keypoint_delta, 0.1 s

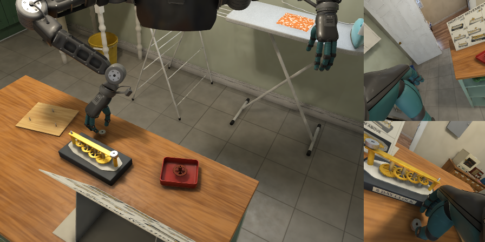R -291 860 885, 0 100 0, -76 0 -65, 32, tips 15 23 125, 24 71 126, 6 71 126, -10 40 66. L 452 528 895, 0 100 0, 3 0 100, 96, tips 15 12 123, 21 -106 124, 4 -106 125, -13 -107 122. Base. Camera 906, 2 68 73, 100 -3 0

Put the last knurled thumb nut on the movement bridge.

R502519500496500498503500503t500500500i500500500m500500500r500500500 L500500500 B500500500
